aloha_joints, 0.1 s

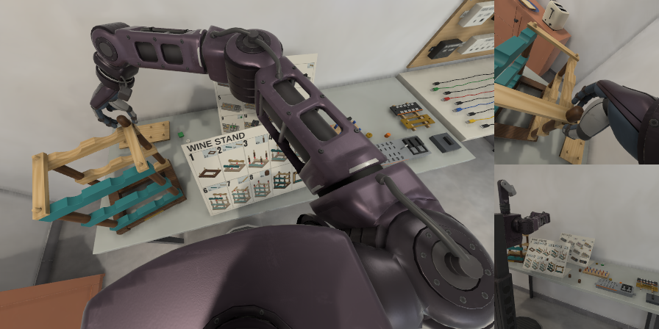R joints 94 -9 -93 58 112 -54 -27, 494 242 293, -1 3 -100, 5 100 3, 38, tips 13 14 104, 20 65 105, 5 65 105, -9 34 55, -18 33 50. Torso joints 721. Base. Camera 113 -15 642, 44 -11 -89, -23 -97 0
[1.641, -0.151, -1.628, 1.007, 1.955, -0.935, -0.464, 0.48, 0.013, 0.014, 0.104, 0.020, 0.065, 0.105, 0.005, 0.065, 0.105, -0.009, 0.034, 0.055, -0.018, 0.033, 0.050, 0.721, 0.000, 0.000, 0.000]

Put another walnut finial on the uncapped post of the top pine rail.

[1.652, -0.151, -1.621, 1.010, 1.958, -0.944, -0.457, 0.48, 0.013, 0.014, 0.104, 0.020, 0.065, 0.105, 0.005, 0.065, 0.105, -0.009, 0.034, 0.055, -0.017, 0.033, 0.050, 0.721, 0.000, 0.000, 0.000]
